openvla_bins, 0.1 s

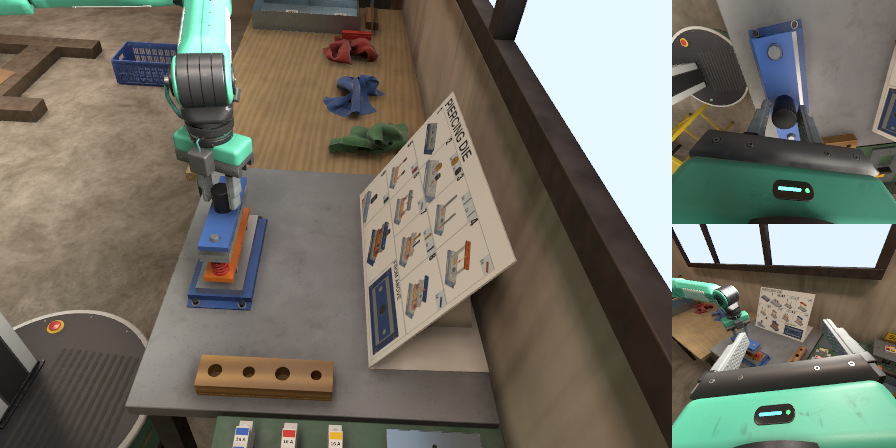R -324 12 340, 82 -23 52, 55 51 -66, 110. L -192 -45 779, -5 72 69, 93 29 -24, 40. Camera 671, 5 -72 -69

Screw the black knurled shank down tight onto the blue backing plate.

128 128 128 128 128 128 255 128 128 128 127 146 146 62
